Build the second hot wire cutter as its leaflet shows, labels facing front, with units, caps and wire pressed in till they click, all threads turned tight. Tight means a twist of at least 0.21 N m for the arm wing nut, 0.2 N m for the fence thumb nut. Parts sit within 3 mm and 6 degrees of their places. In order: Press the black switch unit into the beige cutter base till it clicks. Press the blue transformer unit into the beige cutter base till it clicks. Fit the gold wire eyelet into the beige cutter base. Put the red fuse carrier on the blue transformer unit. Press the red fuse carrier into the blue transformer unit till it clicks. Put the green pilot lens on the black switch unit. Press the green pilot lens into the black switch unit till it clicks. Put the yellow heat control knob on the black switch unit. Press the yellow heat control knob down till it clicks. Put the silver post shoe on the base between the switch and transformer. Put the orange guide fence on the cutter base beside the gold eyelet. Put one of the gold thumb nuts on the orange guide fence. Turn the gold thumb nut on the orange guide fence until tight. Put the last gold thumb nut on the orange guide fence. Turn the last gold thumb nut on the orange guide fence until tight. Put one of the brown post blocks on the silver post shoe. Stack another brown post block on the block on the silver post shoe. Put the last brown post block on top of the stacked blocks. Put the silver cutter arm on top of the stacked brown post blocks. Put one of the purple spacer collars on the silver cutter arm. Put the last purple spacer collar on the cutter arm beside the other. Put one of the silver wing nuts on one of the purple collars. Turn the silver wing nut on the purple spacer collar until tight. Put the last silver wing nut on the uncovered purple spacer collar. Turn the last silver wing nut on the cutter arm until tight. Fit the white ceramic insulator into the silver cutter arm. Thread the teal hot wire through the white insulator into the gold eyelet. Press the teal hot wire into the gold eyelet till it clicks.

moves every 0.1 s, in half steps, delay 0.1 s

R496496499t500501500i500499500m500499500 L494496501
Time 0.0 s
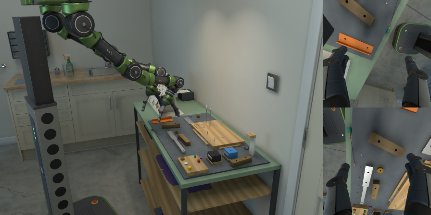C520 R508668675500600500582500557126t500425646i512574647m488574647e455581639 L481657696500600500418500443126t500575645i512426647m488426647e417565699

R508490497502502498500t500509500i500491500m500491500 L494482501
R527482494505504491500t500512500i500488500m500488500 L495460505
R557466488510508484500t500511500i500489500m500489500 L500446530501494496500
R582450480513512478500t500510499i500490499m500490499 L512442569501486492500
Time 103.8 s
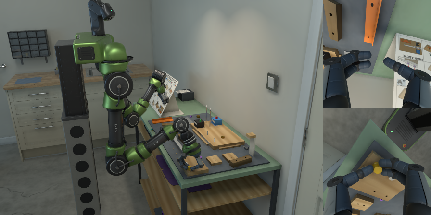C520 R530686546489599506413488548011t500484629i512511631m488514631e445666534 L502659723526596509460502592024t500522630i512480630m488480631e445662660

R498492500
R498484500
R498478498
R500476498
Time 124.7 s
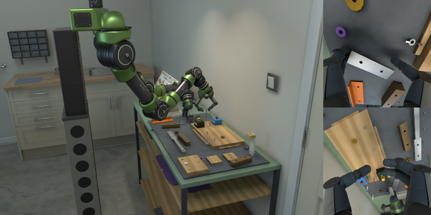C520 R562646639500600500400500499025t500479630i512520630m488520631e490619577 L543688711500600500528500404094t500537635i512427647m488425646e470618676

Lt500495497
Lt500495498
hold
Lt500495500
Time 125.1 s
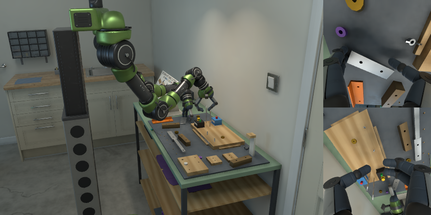C520 R562646639500600500400500499025t500479630i512520630m488520631e490619577 L543688711500600500528500404088t500531630i512427647m488425646e470618676

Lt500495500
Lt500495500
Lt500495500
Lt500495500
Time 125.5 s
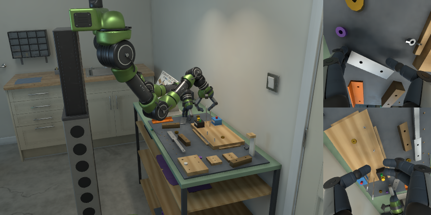C520 R562646639500600500400500499025t500479630i512520630m488520631e490619577 L543688711500600500528500404083t500526630i512427647m488425646e470618676

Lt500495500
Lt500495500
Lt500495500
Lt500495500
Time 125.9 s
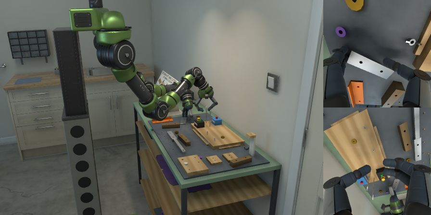C520 R562646639500600500400500499025t500479630i512520630m488520631e490619577 L543688711500600500528500404077t500520629i512427647m488425646e470618676

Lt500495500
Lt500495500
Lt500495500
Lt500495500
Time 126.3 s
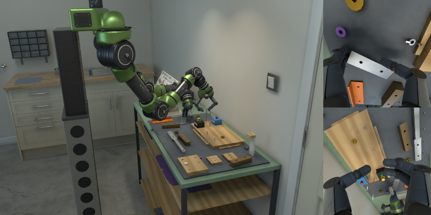C520 R562646639500600500400500499025t500479630i512520630m488520631e490619577 L543688711500600500528500404071t500514629i512427647m488425646e470618676

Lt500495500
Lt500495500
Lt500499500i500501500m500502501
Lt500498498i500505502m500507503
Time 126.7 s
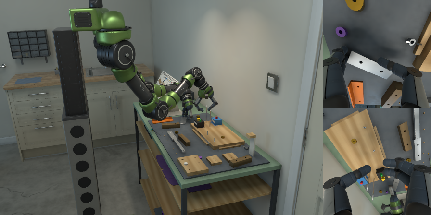C520 R562646639500600500400500499025t500479630i512520630m488520631e490619577 L543688711500600500528500404065t500508629i512427647m488425646e470618676

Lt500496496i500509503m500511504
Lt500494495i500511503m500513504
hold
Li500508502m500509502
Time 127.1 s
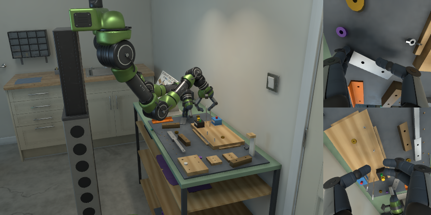C520 R562646639500600500400500499025t500479630i512520630m488520631e490619577 L543687711500600500528500404056t500505626i512432648m488431648e470618676

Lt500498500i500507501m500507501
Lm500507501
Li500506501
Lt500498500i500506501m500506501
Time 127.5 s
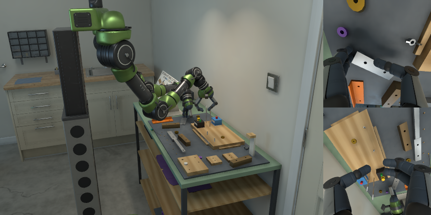C520 R562646639500600500400500499025t500479630i512520630m488520631e490618577 L543687711500600501528501404048t500501625i512437649m488436649e470618676

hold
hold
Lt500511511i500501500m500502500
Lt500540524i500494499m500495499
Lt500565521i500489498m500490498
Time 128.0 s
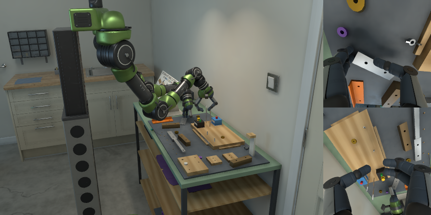C520 R562646639500600500400500499025t500479630i512520630m488520631e490618577 L543687711500600501528501404049t500504630i512438649m488437649e470618676

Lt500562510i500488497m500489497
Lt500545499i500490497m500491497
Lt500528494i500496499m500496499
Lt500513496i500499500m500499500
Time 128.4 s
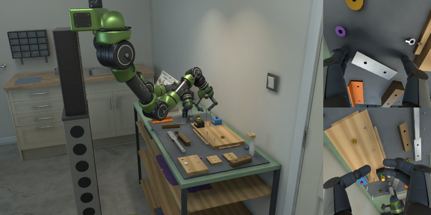C520 R562646639500600500400500499025t500479630i512520630m488520631e490618577 L543688711500600500528500404126t500570647i512426646m488427646e470618676

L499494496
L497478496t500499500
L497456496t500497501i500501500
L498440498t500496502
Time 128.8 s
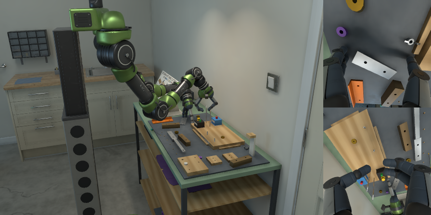C520 R562646639500600500400500499025t500479630i512520630m488520631e490619577 L543686711500600500528500404126t500578644i512426646m488426646e469618676

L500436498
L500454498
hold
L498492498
